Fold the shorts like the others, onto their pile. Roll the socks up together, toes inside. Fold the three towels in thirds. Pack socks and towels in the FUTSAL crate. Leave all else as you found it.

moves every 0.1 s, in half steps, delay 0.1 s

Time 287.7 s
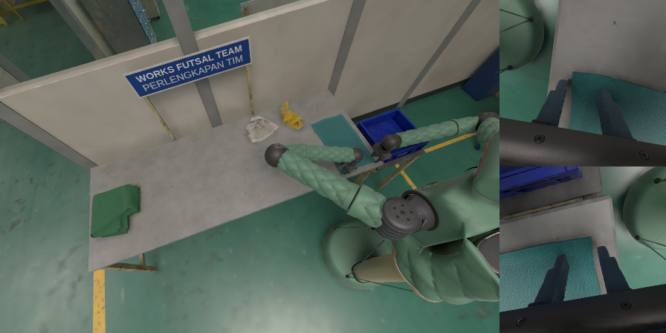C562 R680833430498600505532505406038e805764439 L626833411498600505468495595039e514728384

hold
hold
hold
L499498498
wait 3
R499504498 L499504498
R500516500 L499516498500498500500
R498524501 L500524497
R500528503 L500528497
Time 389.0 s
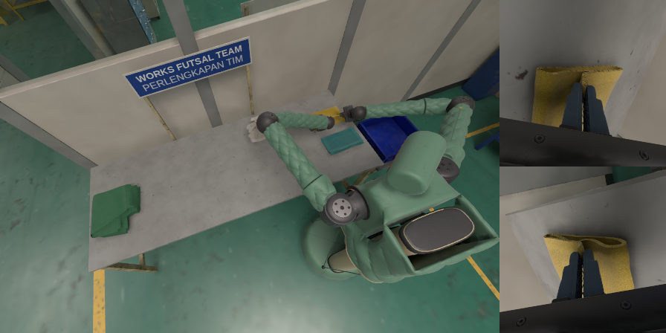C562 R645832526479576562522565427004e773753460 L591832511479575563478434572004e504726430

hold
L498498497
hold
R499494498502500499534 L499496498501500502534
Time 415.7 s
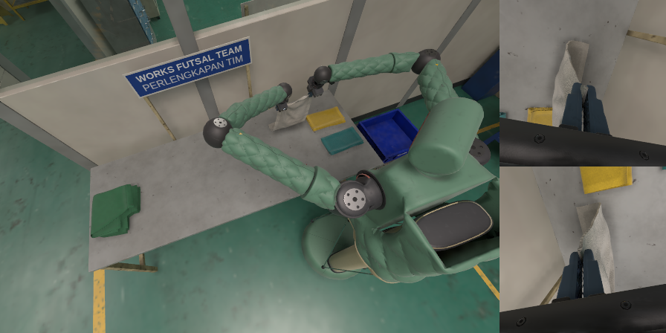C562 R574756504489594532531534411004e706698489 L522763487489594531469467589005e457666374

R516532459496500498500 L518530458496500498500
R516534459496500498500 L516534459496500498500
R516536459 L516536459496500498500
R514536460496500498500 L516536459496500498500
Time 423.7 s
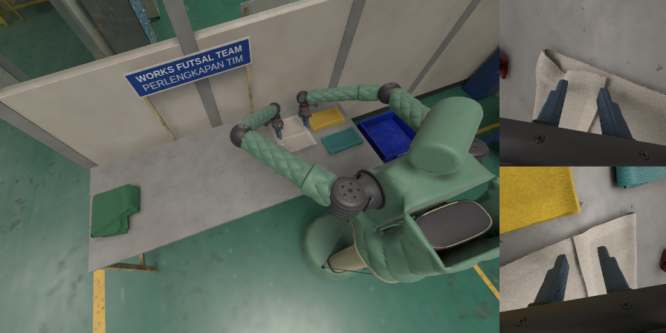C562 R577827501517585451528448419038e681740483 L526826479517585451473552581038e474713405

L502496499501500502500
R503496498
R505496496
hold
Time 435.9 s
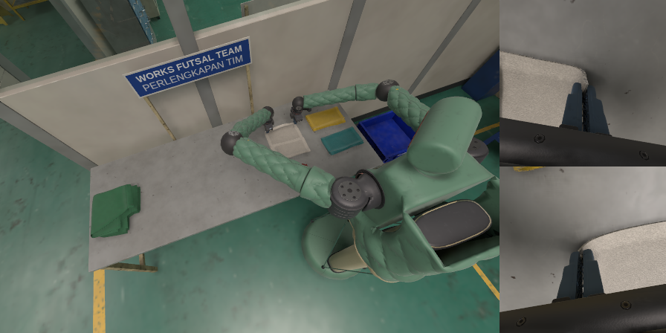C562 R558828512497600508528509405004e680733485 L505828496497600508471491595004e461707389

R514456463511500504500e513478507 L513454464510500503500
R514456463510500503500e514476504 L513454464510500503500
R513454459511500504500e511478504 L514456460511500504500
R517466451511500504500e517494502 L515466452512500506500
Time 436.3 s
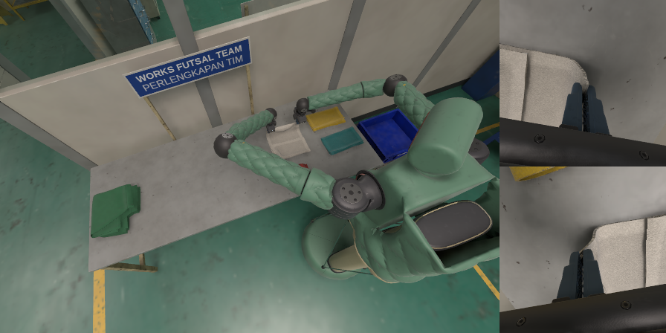C562 R560819504494598517527518405004e686727486 L507818488494598517472483594004e456700381

R518468449515500506500e514494502 L517468451515500506500
R519474447518500506500 L517474448517500505500
R518480445518500506500 L517480448518500506500
R516486446518500506500 L517486448519500508500
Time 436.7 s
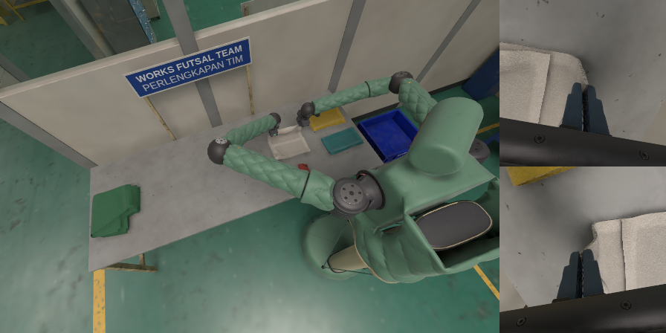C562 R564813494490596528527529408004e691725487 L510813478491596527472471592004e451699371

R518492445518500506500 L519492447519500508500
R519504447521500507500 L518504449521500507500
R518516449519500505500 L518516452519500505500
R517528453518500506500e491526495 L515526455518500506500
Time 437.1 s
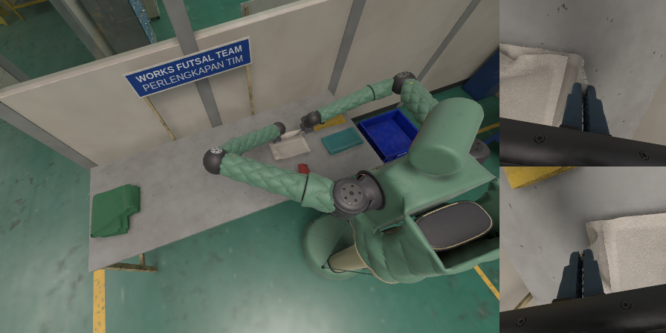C562 R567813482486590540525543413004e693728486 L514813467486590540474457587004e447703361

R515534455518500506500 L516532456516500508500
R515534458518500506500 L515534458518500506500
R515534458517500505500 L514534460518500506500
R515536458515500506500 L513536459517500505500
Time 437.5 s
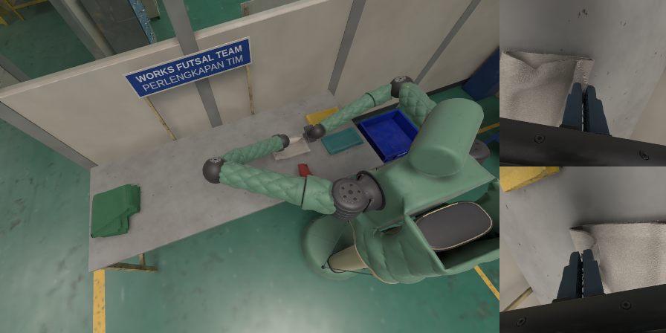C562 R570820473482584551523554419003e692735485 L516820458482584551476446581004e446712355

R513536456515500506500 L513536459515500506500
R515538458515500506500 L515538458515500506500e503540490
R514538460514500504500 L514536460514500504500
R512532467511500504500e486532488 L512530470511500504500
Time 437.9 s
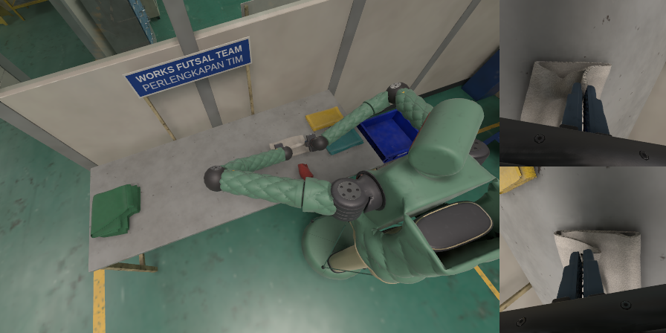C562 R572828464479577560521563425003e690744482 L519828449479578560478437575004e445721351

R508522478510500503500e487520493 L508522478508500504500
R506510488 L507510489
L503502495503500500500
hold
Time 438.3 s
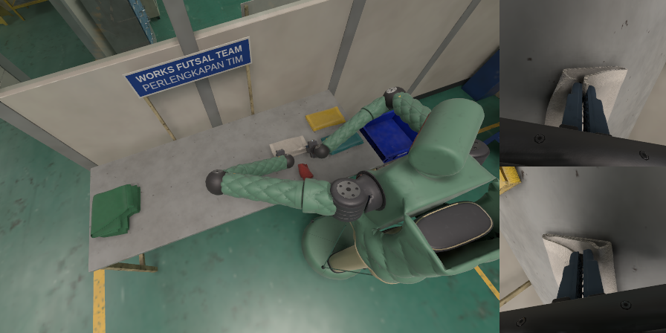C562 R574833460478574564520567429003e689746481 L520833446478574563479433572004e446724349

hold
hold
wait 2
R501498502
hold
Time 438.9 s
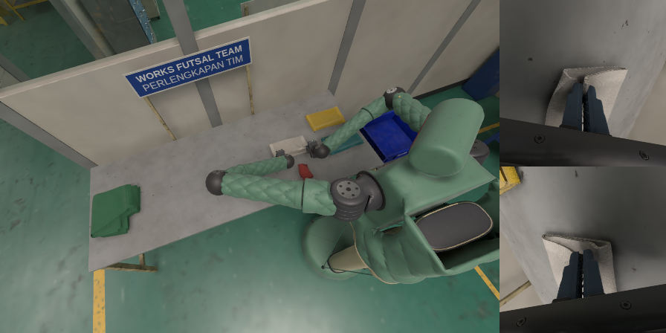C562 R574833461478574563520567429003e689746481 L520832446478574563479433571004e446724349

hold
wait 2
R506496498501500502500 L502496499501502502500
R509496498 L503496498
R513496497501500502500 L503496498504500502500
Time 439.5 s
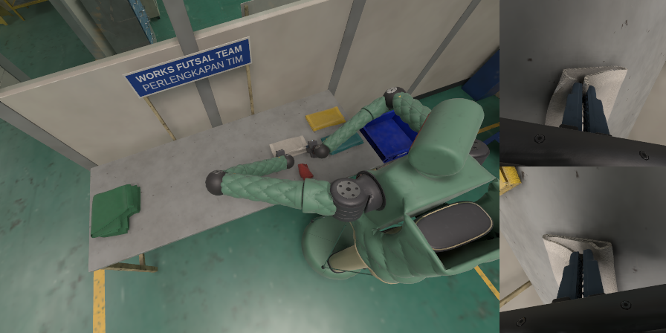C562 R574833461478574564520567429003e690746481 L520832446478574564480433571004e446724349

R516496498504500502500 L505496496504500502500
R519496498 L503496495504500502500
R519496498504500502500 L502496496504500502500
R516496498 L500496497
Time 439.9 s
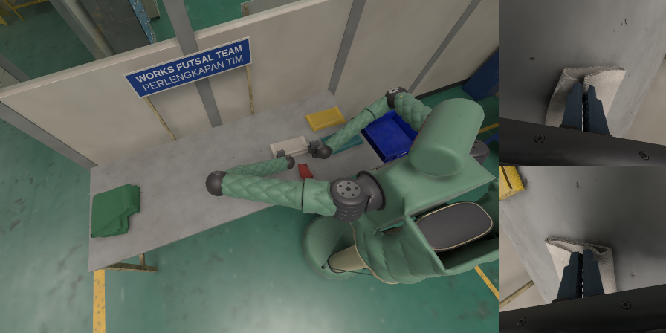C562 R577832460477572565519569430003e693747481 L521832445478572565481431570004e446725348

R513498500 L500496497501500502500
R510498500 L499498496501500502500
R507498499 L498498497
hold
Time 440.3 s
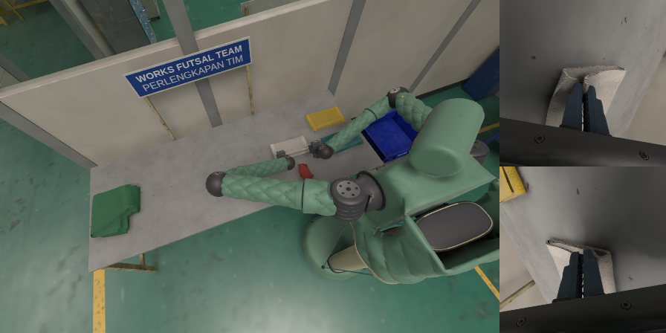C562 R578832460476572565519569430003e694747481 L521832445478572566481430569004e446725348

hold
R503494500502502499534 L497492500500498503534
R500488497503504498500 L496488498
R505484493 L499484493
R508480488e494488505 L504480486498498501500
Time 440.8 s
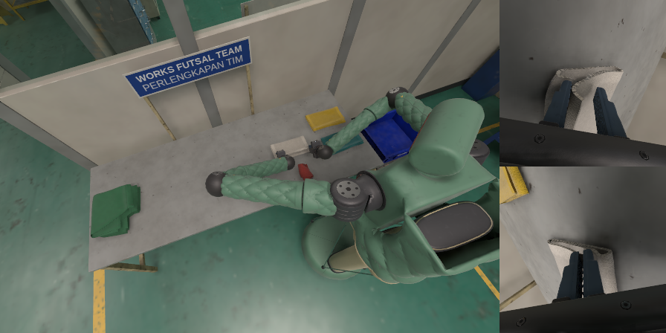C562 R578831460478572566519570431025e692747481 L520831444477572566481430569038e445724347

R513476484493500498500 L508474481493498498500
R514472476485500494500 L511470476485500494500
R516464469477500493500 L513464469477500493500
R515458465473500491500 L515458465473500491500e492452499
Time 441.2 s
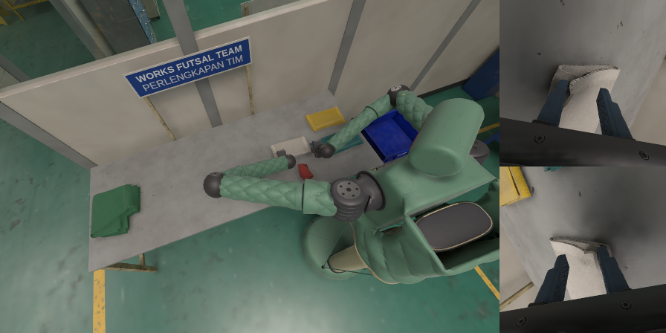C562 R581825455481579559521562424037e695743482 L522825439479579558479439576038e444719345

R511472476482500494500 L511470476482500494500
R505488491
hold
hold
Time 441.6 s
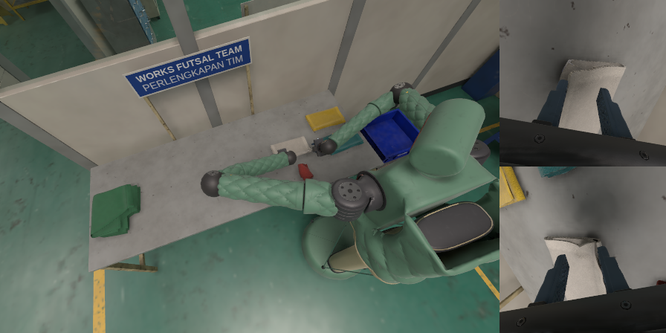C562 R582821452483583552523555420037e696741483 L523821436482584552477445581038e443715344

hold
hold
R499502498494500499508 L506500501496500498508
R493506501489500496500 L508504504490500497500
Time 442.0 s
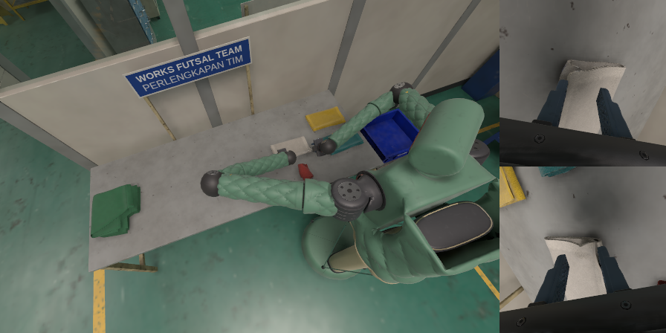C562 R582822452483584551523554419041e696741483 L523822437482584551477446581038e443715345

R487510503485500494500 L511510507485500494500
R481512502481500495500 L512514508481500492500
R481514502479500493500 L515514509478500492500
R480514501478498492500 L516512510478502492500
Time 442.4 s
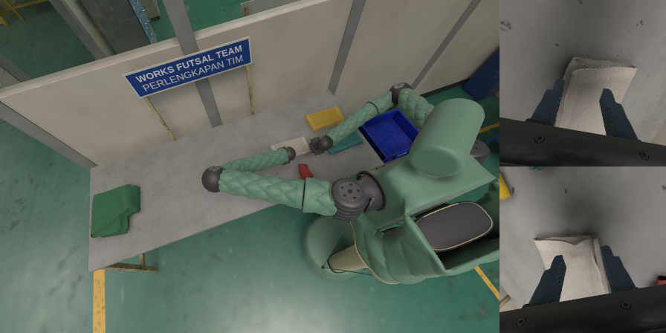C562 R578825453488591540525542413045e694741483 L525825439487591539474459587046e445713351

R482512499478498492500e481498502 L515510509479500493500
R482512499478500495500e480500501 L513512507479500493500e516488552
R480512501478500495500 L516512508478500492500
R483512501479500493500 L515510509478500492500
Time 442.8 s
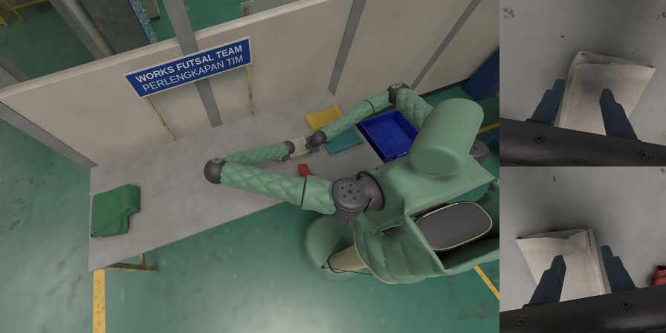C562 R573828453492597525527526407045e691741483 L528828441492597525473474593046e447711360

R486510501482500494500 L513508507482500494500
R490506500486500496500 L509506505489500496500
R496500498 L506502501493500498500
hold
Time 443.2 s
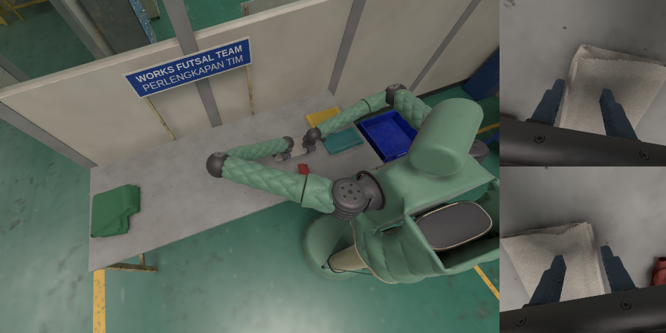C562 R571830454496599515528515405045e689742482 L530830442495599515472484595046e449710365

hold
L502496499
hold
hold
L502498499
